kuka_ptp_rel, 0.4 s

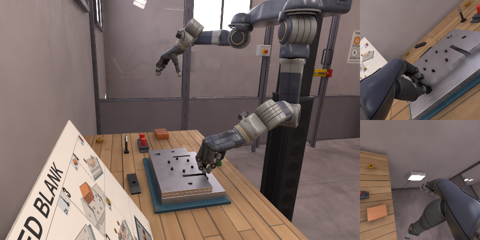R joints 38 91 -85 114 57 -107 109, 462 -168 1119, 3 3 -100, 78 -62 1, 96, tips 15 -12 123, 21 106 124, 4 106 125, -13 107 122, -28 104 102. L joints 77 2 -34 95 44 -65 -58, 450 368 886, 27 -4 -96, -95 14 -27, 0, tips 15 -40 124, 24 -55 125, 6 -54 124, -10 -41 62, -21 -40 56. Torso joints 679. Base. Camera 692 967 1212, -24 -93 -27, -97 24 3

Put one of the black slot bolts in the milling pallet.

L: PTP_REL {A1 -1.19, A2 1.47, A3 -0.71, A4 -1.16, A5 -0.07, A6 1.29, A7 1.62}
